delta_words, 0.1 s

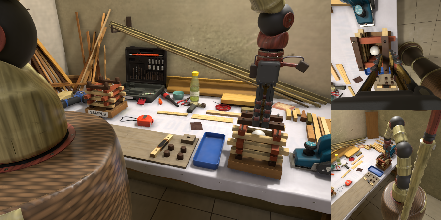R 277 314 635, 1 100 0, -40 0 -92, 19. Base. Camera 503, -1 40 92, 100 3 0

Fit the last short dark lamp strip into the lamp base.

R down 9 close 19 B500500500
